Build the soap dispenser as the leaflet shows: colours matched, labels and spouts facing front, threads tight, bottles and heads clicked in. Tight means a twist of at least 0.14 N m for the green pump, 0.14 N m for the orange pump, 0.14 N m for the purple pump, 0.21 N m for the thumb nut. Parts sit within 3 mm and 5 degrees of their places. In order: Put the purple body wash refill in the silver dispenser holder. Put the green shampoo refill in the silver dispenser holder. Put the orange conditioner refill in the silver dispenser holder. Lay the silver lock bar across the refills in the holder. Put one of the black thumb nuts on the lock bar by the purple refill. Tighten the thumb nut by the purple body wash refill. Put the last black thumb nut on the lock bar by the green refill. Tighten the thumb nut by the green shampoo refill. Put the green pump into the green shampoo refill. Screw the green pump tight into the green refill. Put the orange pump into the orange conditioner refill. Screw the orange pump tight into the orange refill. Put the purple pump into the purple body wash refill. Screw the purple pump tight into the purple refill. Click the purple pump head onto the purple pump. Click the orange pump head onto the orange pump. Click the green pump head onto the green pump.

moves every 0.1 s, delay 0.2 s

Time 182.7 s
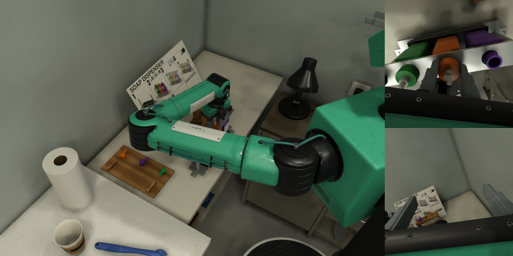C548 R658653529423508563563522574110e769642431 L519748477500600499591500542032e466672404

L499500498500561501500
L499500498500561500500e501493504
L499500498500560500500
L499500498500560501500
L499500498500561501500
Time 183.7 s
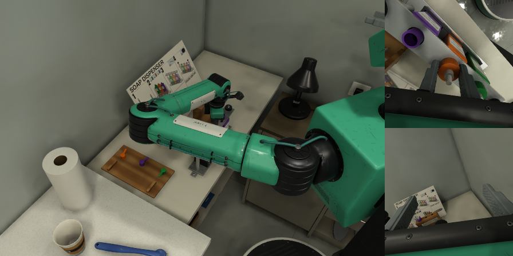C548 R658653529423508563563522574110e769642431 L519748477499600499484499401032e466667406

L499500498500522500500
L499500498500520500500
L499500498500520500500
L499500498500522500500
L499500498500536500500e500495501
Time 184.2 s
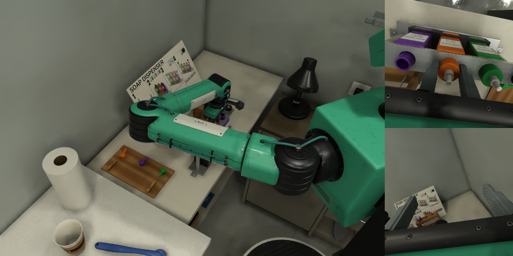C548 R658653529423508563563522574110e769642431 L519749477499600499442499418032e466667406

L499500498500551500500
L499500498500559500500
L499500498500560500500
L499500498500560500500e501494503
L499500498500557500500
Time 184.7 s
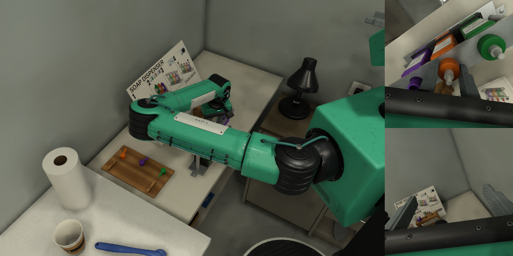C548 R658653529423508563563522574110e769642431 L519749477499600500400499491032e466665406

L499500498500537500500
hold
hold
hold
L499500498500477500511
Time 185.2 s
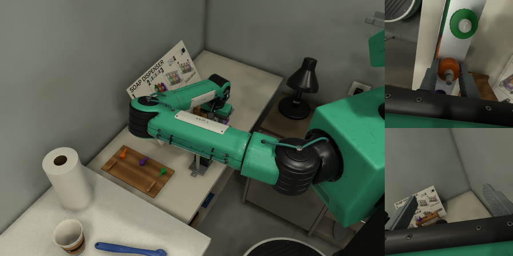C548 R658653529423508563563522574110e769643431 L519749477500600500410500544032e466663406

L499500498500454500500
L499500499500442500500
L500499499500442500500e501502502
L500499499501442500500
L500499499501443500500
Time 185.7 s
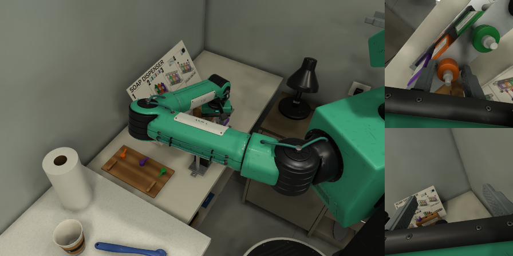C548 R658653529423508563563522574110e769643431 L519749477499600499404499473043e466665406

L500500499500443500500
L500499499500443500500e501503502
L500499499500442500500
L500499499501442500500
L500500498501443500500
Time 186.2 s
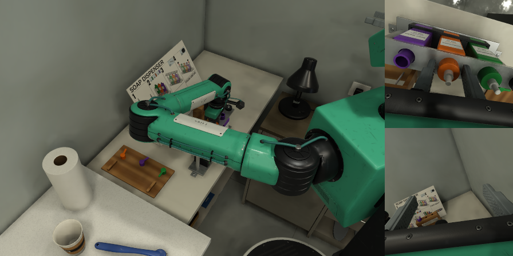C548 R658653529423508563563522574110e769642431 L519749477499600499474499403043e466667406

L499499498501443499500e500503499
L499499499500443499500
L500499499500442500500
L501500498500442500500
L500500498501450500485
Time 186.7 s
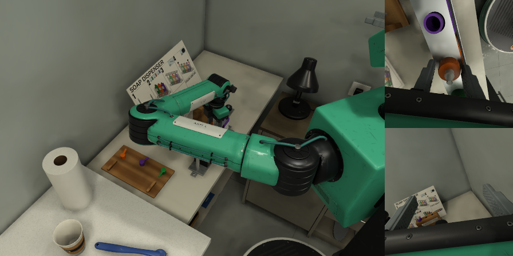C548 R658653529423508563563522574110e769643431 L519749477500600499570499429043e466669405

L499499499501488500500e500499500
L500499499500528500500
L500499499500550500500
L500499499500555500500
L500499499500555500493e500494502
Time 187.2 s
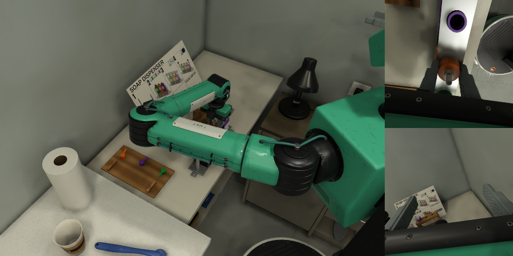C548 R658653529423508563563522574110e769642431 L519749477500600499572500430033e466670405

L500499499500555500504
L500499499500555501500
L500499498500555500500
L500499498500555500500e502495504
L500499498500553500500
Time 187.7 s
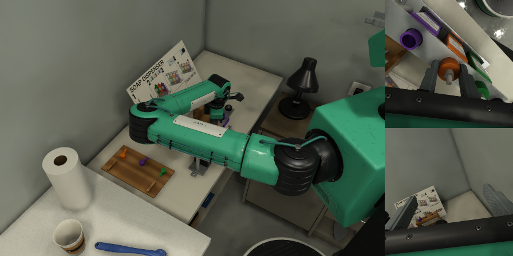C548 R658653529423508563563522574110e769643431 L519749477499600499481499402033e466668405

L500499498500545500500
L500499498500535500500
L500499498500521500500
hold
hold
